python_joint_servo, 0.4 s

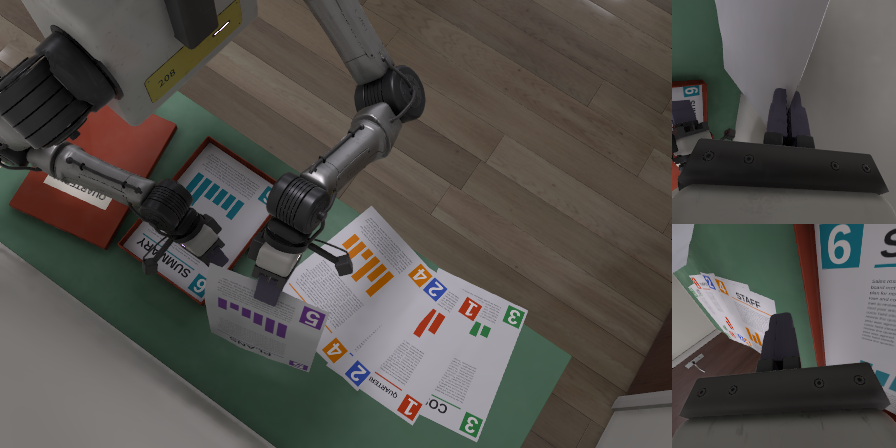R joints -37 8 -14 134 -14 -60 108, 263 -190 867, 62 0 -79, -79 -1 -62, 0. L joints 52 1 -66 105 43 -73 104, 422 -201 1100, 22 -67 -70, 22 -67 71, 2. Torso joints 455. Base. Camera 606 -335 2161, -16 27 -95, 76 65 6
right.servo_j([-0.643, 0.142, -0.249, 2.341, -0.239, -1.051, 1.888])
right.gripper.move(0.000)
left.servo_j([0.900, 0.020, -1.159, 1.837, 0.755, -1.278, 1.814])
left.gripper.move(0.002)
torso.move(0.455)
base.move(0.000, 0.000, 0.000)

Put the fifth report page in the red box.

right.servo_j([-0.643, 0.141, -0.249, 2.341, -0.240, -1.049, 1.888])
left.servo_j([0.901, 0.019, -1.159, 1.836, 0.755, -1.280, 1.816])
left.gripper.move(0.000)
base.move(-0.115, -0.012, 0.038)
